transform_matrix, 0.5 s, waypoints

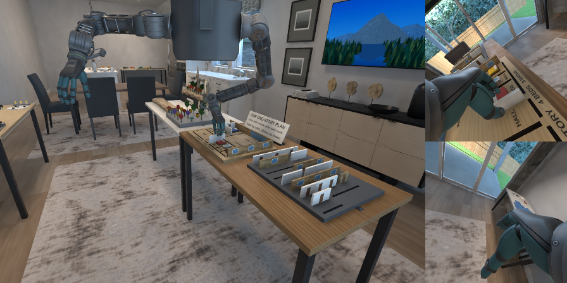R 391 -471 1207, 0 0 -100, 100 -1 0, 96, tips 15 -12 123, 21 106 124, 4 106 125, -13 107 122. L -85 74 902, 4 1 -100, -89 -45 -4, 34, tips 15 -22 125, 24 -71 125, 6 -72 126, -10 -40 66. Base. Camera 1227 17 1366, -93 2 -37, 1 100 2
right matrix: 0.007 1.000 0.001 0.391 1.000 -0.007 0.001 -0.471 0.001 0.001 -1.000 1.207; gripper: 0.096; thumb: 0.015 -0.012 0.123; index: 0.021 0.106 0.124; middle: 0.004 0.106 0.125; ring: -0.013 0.107 0.122
left matrix: 0.445 -0.894 0.043 -0.085 -0.895 -0.446 0.008 0.074 0.012 -0.042 -0.999 0.902; gripper: 0.034; thumb: 0.015 -0.022 0.125; index: 0.024 -0.071 0.125; middle: 0.006 -0.072 0.126; ring: -0.010 -0.040 0.066
base: 0.000 0.000 0.000

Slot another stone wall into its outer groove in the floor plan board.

right matrix: 0.007 1.000 0.001 0.391 1.000 -0.007 0.001 -0.472 0.001 0.001 -1.000 1.207
left matrix: 0.445 -0.894 0.050 0.007 -0.895 -0.445 0.015 0.105 0.009 -0.052 -0.999 0.940; middle: 0.006 -0.072 0.125
